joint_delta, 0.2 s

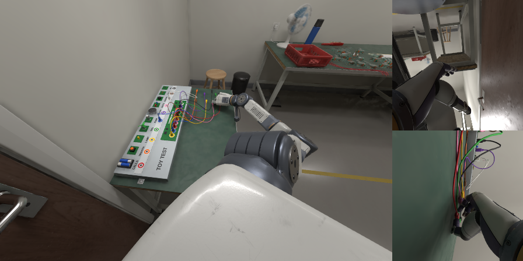R joints -35 49 46 82 94 -30 -102, 384 -755 754, 43 -66 -61, 87 49 9, 10, tips 17 30 106, 17 65 108, 7 43 74, -10 40 66, -22 39 59. L joints -41 13 11 53 144 -107 56, 92 277 596, 68 -20 70, -24 85 47, 96, tips 15 12 123, 21 -106 124, 4 -106 125, -13 -107 122, -28 -104 102. Torso joints 580. Base. Head -55 48. Camera 95 -65 1290, 38 -54 -75, -82 -57 0

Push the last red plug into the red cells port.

R504499496496502499496501t500499500i500500500m500500499r500500500l500500500 L500500500501500501500500 B500500500 E501500
